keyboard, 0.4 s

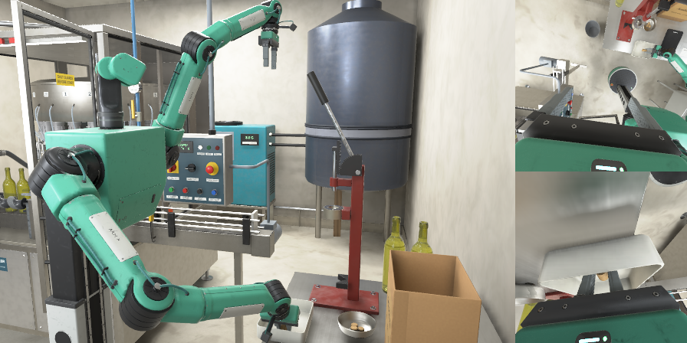R 81 692 1132, 17 79 59, -96 0 28, 23. L 50 -153 1614, 0 100 0, -28 0 -96, 110. Camera 714, 0 17 99, 100 0 0

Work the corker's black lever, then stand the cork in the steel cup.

R> r21 x6
